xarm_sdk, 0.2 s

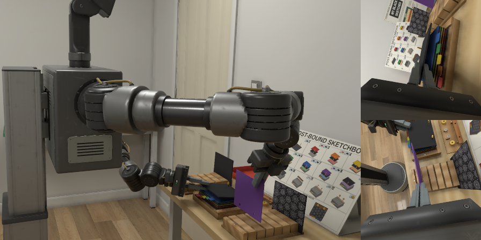R 522 -273 175, -1 50 -87, 100 -2 -2, 1. L 511 24 65, 84 -52 -14, -16 0 -99, 10. Base. Camera -143 -1144 544, 41 89 -17, 91 -41 3
right.set_servo_cartesian([521.7, -272.6, 175.0, -178.8, -29.9, 88.4])
right.set_gripper_position(10)
left.set_servo_cartesian([510.7, 24.3, 65.3, -97.9, -4.5, -121.0])
left.set_gripper_position(77)
base.move(0.0, 0.0, 0.0)

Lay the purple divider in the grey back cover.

right.set_servo_cartesian([520.7, -268.5, 222.5, -179.9, -30.0, 88.9])
right.set_gripper_position(0)
left.set_servo_cartesian([510.5, 24.4, 65.6, -97.7, -4.5, -121.0])
left.set_gripper_position(141)
